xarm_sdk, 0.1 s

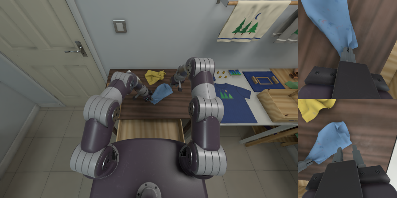R 616 -199 888, 27 6 -96, 24 -97 1, 31. L 528 -17 815, 10 -40 -91, -98 -21 -1, 2. Base. Head 0 57. Camera 14 -1 1628, 54 0 -84, 0 -100 0
right.set_servo_cartesian([616.5, -199.5, 888.4, 179.7, -16.4, 13.9])
right.set_gripper_position(280)
left.set_servo_cartesian([528.0, -17.2, 814.6, -179.2, -24.2, -78.2])
left.set_gripper_position(20)
base.move(0.0, 0.0, 0.0)
head.move(0.1, 57.3)

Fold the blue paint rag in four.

right.set_servo_cartesian([605.4, -199.4, 886.0, 179.5, -15.3, 22.0])
left.set_servo_cartesian([514.3, -5.6, 814.4, -179.8, -23.5, -76.4])
left.set_gripper_position(3)
base.move(-0.1, 0.0, 0.0)
